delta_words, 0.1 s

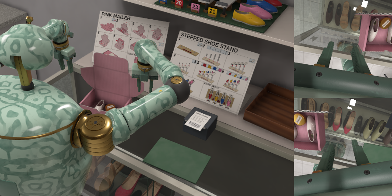R 9 903 1275, 0 100 9, 100 1 -9, 39. L -355 891 1412, 6 100 6, 84 -2 -54, 40. Base. Camera 1105, 1 60 80, 100 -2 0

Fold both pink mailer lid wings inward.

R right 10 up 2 away 21 tipaway 1 ccw 24 tipleft 1 L right 4 down 1 away 19 tipnear 1 cw 18 tipright 3 B500500500
